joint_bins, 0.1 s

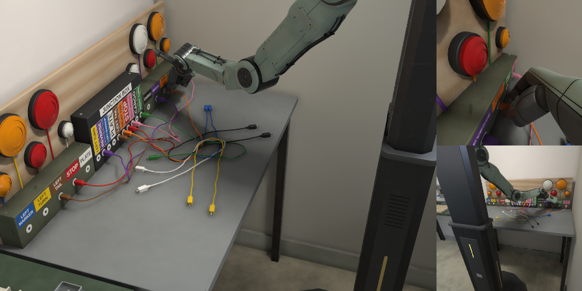R joints 30 34 54 -25 -48 78, 725 -415 52, 47 1 -88, 4 -100 0, 0, tips 19 44 148, 22 70 150, 8 54 76, -14 51 67. Torso joints 761. Base. Camera -56 1116 880, 30 -79 -54, -94 -35 -1

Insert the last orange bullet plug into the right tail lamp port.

128 129 127 128 128 129 0 128 128 128 128 128 128 128 128 128 128 128 128 128 128 128 128
